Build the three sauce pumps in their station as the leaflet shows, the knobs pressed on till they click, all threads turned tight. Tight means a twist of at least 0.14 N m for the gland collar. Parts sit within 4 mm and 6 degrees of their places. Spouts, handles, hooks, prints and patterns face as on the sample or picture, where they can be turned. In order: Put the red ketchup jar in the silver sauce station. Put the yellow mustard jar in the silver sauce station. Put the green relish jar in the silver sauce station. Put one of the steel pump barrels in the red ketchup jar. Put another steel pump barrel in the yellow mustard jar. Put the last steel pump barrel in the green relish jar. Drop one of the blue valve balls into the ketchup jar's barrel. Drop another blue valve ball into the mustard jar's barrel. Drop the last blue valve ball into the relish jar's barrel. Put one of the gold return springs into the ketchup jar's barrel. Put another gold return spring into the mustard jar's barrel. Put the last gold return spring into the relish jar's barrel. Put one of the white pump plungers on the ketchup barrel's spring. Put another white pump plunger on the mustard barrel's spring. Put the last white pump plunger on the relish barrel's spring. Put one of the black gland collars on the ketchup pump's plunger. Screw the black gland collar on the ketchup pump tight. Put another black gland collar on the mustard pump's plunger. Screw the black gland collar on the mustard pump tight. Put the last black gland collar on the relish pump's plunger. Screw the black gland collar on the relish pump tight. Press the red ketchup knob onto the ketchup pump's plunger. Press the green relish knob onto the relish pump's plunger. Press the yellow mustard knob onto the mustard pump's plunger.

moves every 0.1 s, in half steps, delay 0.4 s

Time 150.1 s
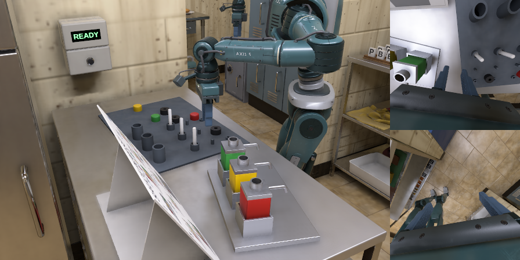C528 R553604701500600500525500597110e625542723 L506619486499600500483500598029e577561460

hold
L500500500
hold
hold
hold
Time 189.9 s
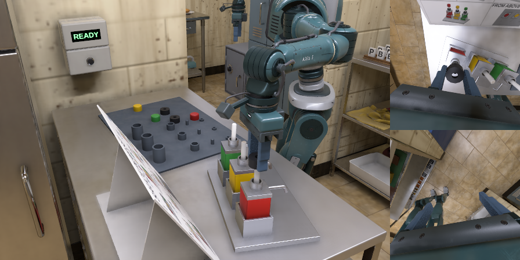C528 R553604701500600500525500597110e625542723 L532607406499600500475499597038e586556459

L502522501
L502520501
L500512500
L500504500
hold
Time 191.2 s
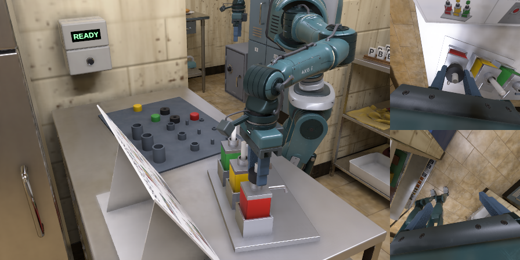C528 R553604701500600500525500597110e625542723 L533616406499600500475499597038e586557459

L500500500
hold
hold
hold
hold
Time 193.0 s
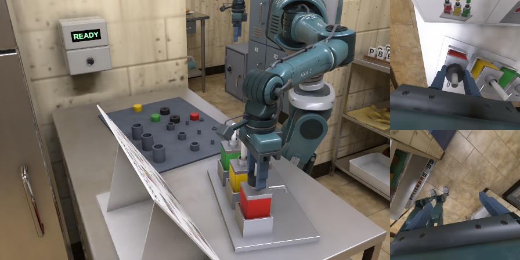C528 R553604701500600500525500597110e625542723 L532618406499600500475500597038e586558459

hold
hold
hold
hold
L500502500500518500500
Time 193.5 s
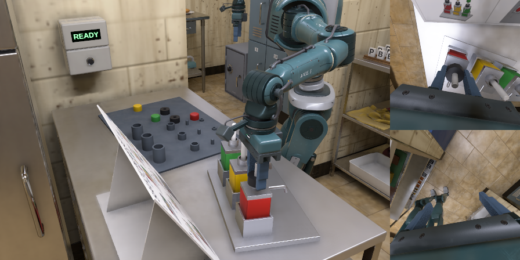C528 R553604701500600500525500597110e625542723 L532618406499600500475499597038e586558459

L500502500500554500500
L500504500500582500500
L500504500500594500500
L500504500500596500500
L500504500500594500500
L500502500500594500500
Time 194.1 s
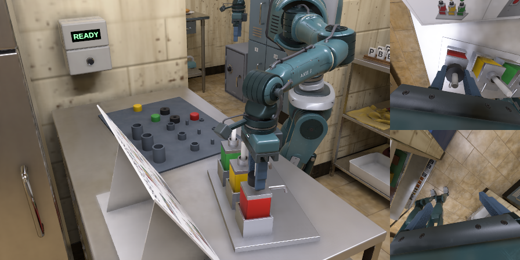C528 R553604701500600500525500597110e625542723 L532618406499600500492500600038e586558459

L501504498500594500500
L499504497500596500500
L498504499500596500500
L498502499500594500500
L500504500500594500500
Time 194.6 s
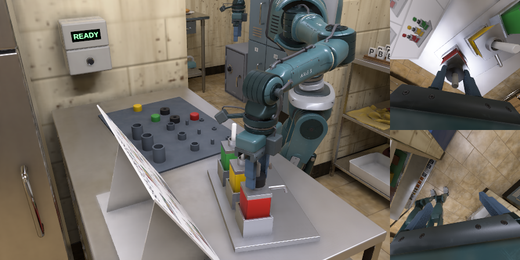C528 R553604701500600500525500597110e625542723 L532618406499600500571501571038e586558459

L500504500500596500500
L498504499500596500500
L499504497500570500500
L498504499500534500500
hold
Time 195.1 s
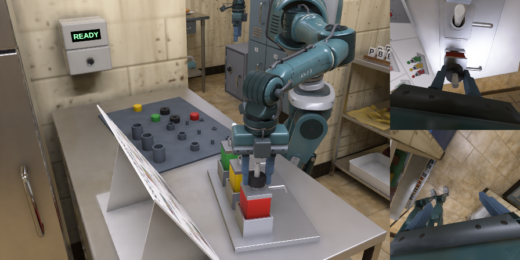C528 R553604701500600500525500597110e625542723 L533618406499600500600501492038e586557459

hold
L500502500
hold
hold
hold
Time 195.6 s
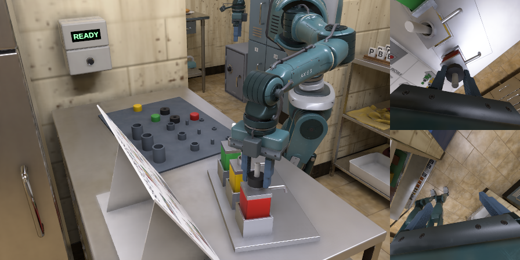C528 R553604701500600500525500597110e625542723 L533619406499600500583501444038e586557459

L500500500500500500500
hold
hold
hold
L500500500500500500510
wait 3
L500500500500498500500
L500502500500466500500
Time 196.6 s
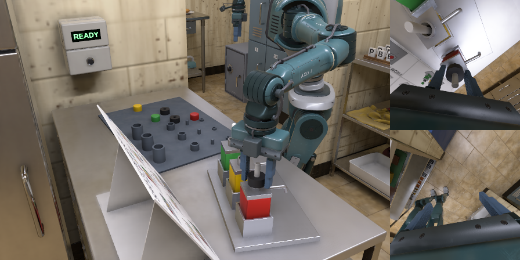C528 R553604701500600500525500597110e625542723 L533618406498600500583501444048e586557459

L498502499500422500500
L498502499500396500500
L498502499500388500500
L500500500500388500500
L500500500500388500500
L500500500500388500500
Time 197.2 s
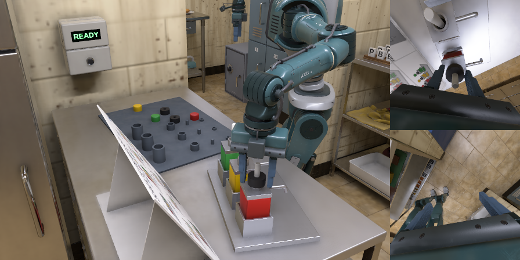C528 R553604701500600500525500597110e625542723 L532619406498600500598502478048e586557459

L500500500502388501500
L500500500502388501500
L500500500500388500500e501506498
L500500500501390498500
L500500500500388500500
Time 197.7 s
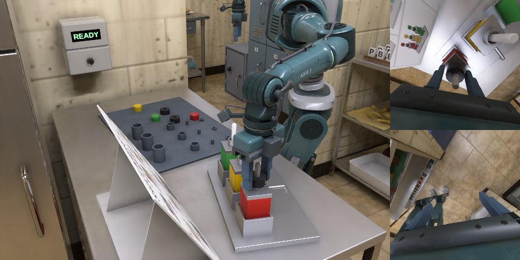C528 R553604701500600500525500597110e625542723 L532619406499600500569501572048e586556459

L502500501500388500500
L502500501500388500500
L500500500500388500500
L498500499500388500500
L500500500500388500500
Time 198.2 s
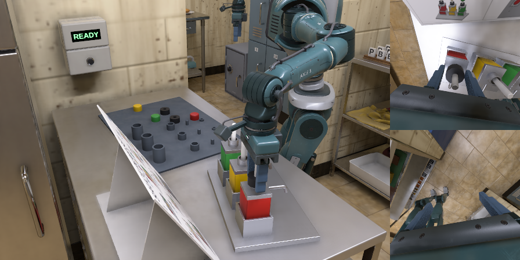C528 R553604701500600500525500597110e625542723 L532619406499600500474500597048e585556459

L500500500500390500500
L500500500500390500500
L500500500500388500500
L500500500500386500500
L500500500500388500500
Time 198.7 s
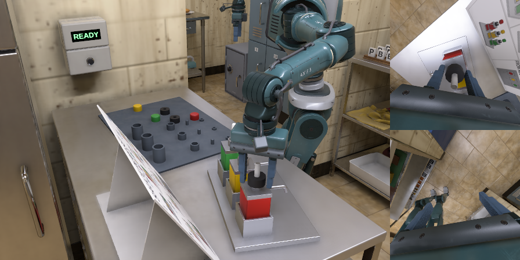C528 R553604701500600500525500597110e625542723 L532619406499600500404499527048e585555459

L500500500500388500500
L500500500500388500500e502502501
L500500500500388500500
L500500500500388500500
L500500500500388500500
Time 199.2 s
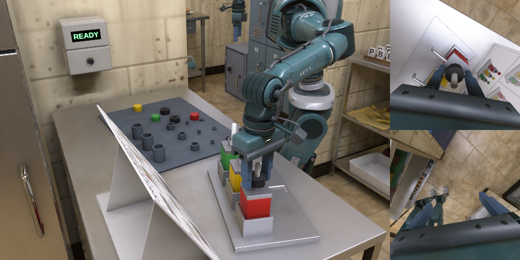C528 R553604701500600500525500597110e625542723 L532619406499600500427500432048e585554459

L500500500500390500500
L500500500500420500500
L500500500500464500500
hold
L500500500500500500485
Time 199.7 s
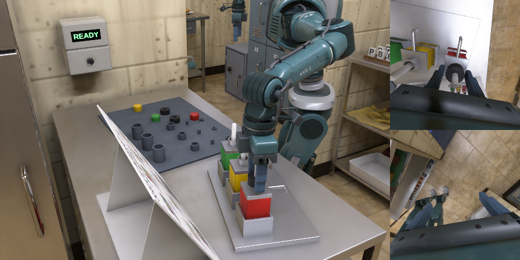C528 R553604701500600500525500597110e625542723 L532619406499600501520501402048e584554459

hold
hold
hold
L500500500500502500500
L500500500500534500493
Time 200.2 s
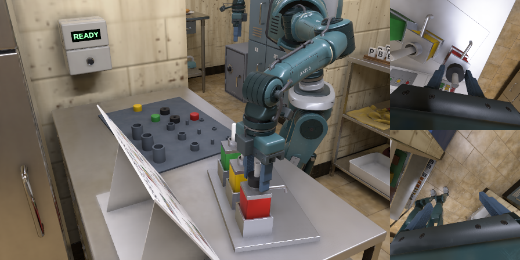C528 R553604701500600500525500597110e625542723 L532619406499600501545501411043e584553459

L500500500499578502504
L500500500499604502500
L501500498500610500500
L501500498500612500500
L500500500499612502500e504510498
L500500500499612502500
